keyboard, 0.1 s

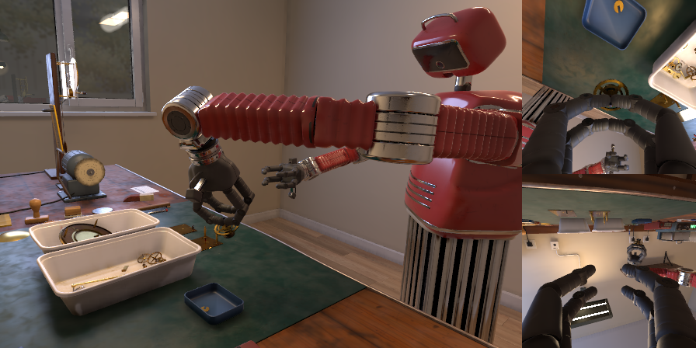R 41 233 1088, -60 0 -80, 80 0 -60, 37, tips 18 -26 147, 18 27 147, -18 26 147, -18 -26 146. L -57 232 682, 26 90 35, -92 12 37, 0, tips 19 9 130, 18 -6 130, -18 -6 130, -18 6 130. Camera 375, 0 20 98, 100 -2 0

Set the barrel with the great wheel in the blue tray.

R> x1 L> a3 f7 s19 i2 e3 j1
